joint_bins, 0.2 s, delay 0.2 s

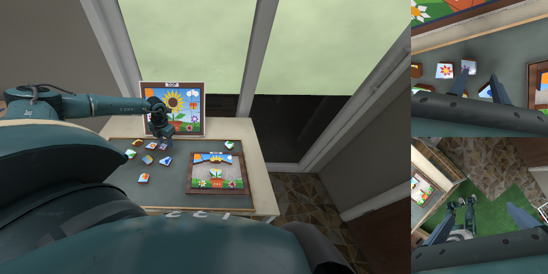R joints -9 132 34 100 -45 100 -150, 362 -316 1281, 0 0 -100, 0 -100 0, 110. L joints 62 76 -87 93 -99 66 22, 399 455 837, 0 0 -100, 5 -100 0, 45. Torso joints 440. Base. Head 32 46. Camera 98 43 1369, 59 37 -72, 53 -85 0

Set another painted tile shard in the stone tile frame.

128 128 128 128 128 128 128 255 127 128 128 124 130 127 127 104 128 128 128 128 128 128
